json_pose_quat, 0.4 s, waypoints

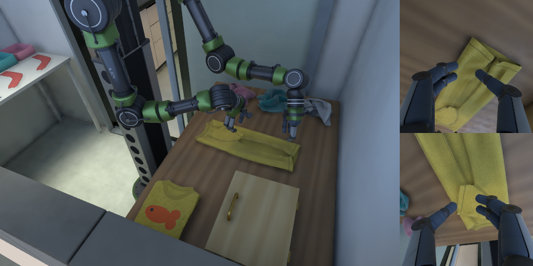R 417 23 96, 1 18 -98, -28 -95 -17, 34, tips 0 -26 145, 12 25 147, -12 25 146. L 626 74 74, -3 4 -100, 41 -91 -5, 32, tips 0 25 145, 12 -23 146, -12 -24 146. Base. Camera 704 -719 813, -39 61 -69, 87 48 -7
{"right": {"position": [0.417, 0.023, 0.096], "rotation": [0.088, -0.986, 0.140, 0.009], "gripper": 0.034, "thumb": [0.000, -0.026, 0.145], "index": [0.012, 0.025, 0.147], "middle": [-0.012, 0.025, 0.146]}, "left": {"position": [0.626, 0.074, 0.074], "rotation": [0.024, -0.978, -0.208, 0.008], "gripper": 0.032, "thumb": [0.000, 0.025, 0.145], "index": [0.012, -0.023, 0.146], "middle": [-0.012, -0.024, 0.146]}, "base": [0.000, 0.000, 0.000]}

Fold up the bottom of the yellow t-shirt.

{"right": {"position": [0.545, -0.029, 0.089], "rotation": [0.030, -0.956, 0.291, 0.001], "thumb": [0.000, -0.025, 0.145], "index": [0.012, 0.024, 0.147], "middle": [-0.012, 0.024, 0.146]}, "left": {"position": [0.645, 0.081, 0.074], "rotation": [0.014, -0.944, -0.331, 0.011], "index": [0.012, -0.024, 0.147]}}
